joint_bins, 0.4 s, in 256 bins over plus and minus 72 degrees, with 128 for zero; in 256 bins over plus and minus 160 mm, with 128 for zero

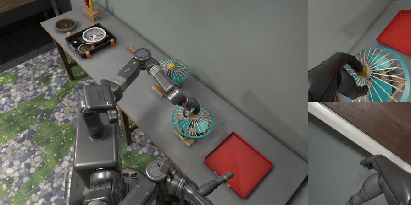R joints 13 132 27 131 -131 82 7, 397 -348 678, 99 3 12, 3 -100 2, 96, tips 15 -12 123, 21 106 124, 4 106 125, -13 107 122, -28 104 102. L joints 96 53 -94 121 56 -84 85, 465 214 226, 0 0 -100, -97 -26 0, 43, tips 15 -17 124, 23 -75 125, 6 -75 125, -10 -41 66, -22 -39 60. Torso joints 330. Base. Camera 155 -478 1298, 9 59 -80, 99 -13 1

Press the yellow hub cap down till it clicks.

127 128 128 128 128 128 128 255 128 128 128 128 128 128 128 128 128 128 128 128 128 128 128 126 128 127 128 125 130 129 120 128 128 128 129 127 128 128 127 128 128 128 128 128 128 128 128 128 128 128
